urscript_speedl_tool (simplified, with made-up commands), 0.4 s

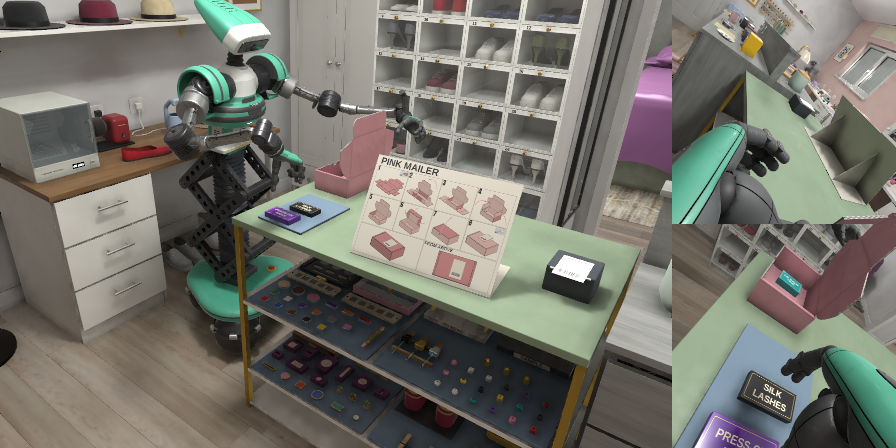R -146 621 1563, 0 100 0, 69 0 72, 92, tips 15 -7 124, 24 100 125, 6 100 125, -10 40 66, -21 39 59. L 298 563 1994, -45 21 -87, -88 2 47, 60, tips 15 -9 125, 21 -84 125, 4 -84 125, -12 -85 122, -27 -87 109. Base. Camera 1594, 1 44 90, 100 -3 0

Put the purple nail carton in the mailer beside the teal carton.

right: speedl(in_tool([-0.010, -0.054, 0.000, 0.01, 0.01, -0.14]), a=5)
right: rq_move(10)
right: set_thumb([0.000, 0.000, 0.000])
right: set_index([0.000, 0.000, 0.000])
right: set_middle([0.000, 0.000, 0.000])
right: set_ring([0.000, 0.000, 0.000])
right: set_little([0.000, 0.000, 0.000])
left: speedl(in_tool([0.000, 0.000, 0.000, 0.00, 0.00, 0.00]), a=5)
left: rq_move(96)
left: set_thumb([0.000, 0.000, 0.000])
left: set_index([0.000, 0.000, 0.000])
left: set_middle([0.000, 0.000, 0.000])
left: set_ring([0.000, 0.000, 0.000])
left: set_little([0.000, 0.000, 0.000])
set_base([0.000, 0.000, 0.000])
